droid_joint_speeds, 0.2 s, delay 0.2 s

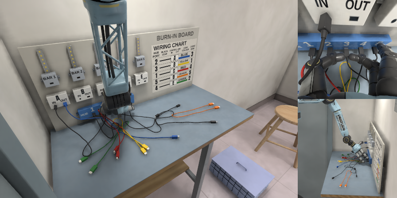R joints -45 82 -14 82 38 -27 86, 827 403 59, 75 7 -66, 16 -99 7, 8, tips 0 -18 159, 30 94 177, 0 13 161, -30 94 177. Torso joints 773. Camera 147 392 505, 83 -22 -51, -27 -96 -3

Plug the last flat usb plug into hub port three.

[0.01, 0.03, -0.01, -0.07, 0.02, 0.04, -0.03, 1.00, 0.000, 0.000, 0.000, 0.000, 0.000, 0.000, 0.000, 0.000, 0.000, 0.000, 0.000, 0.000, 0.000]
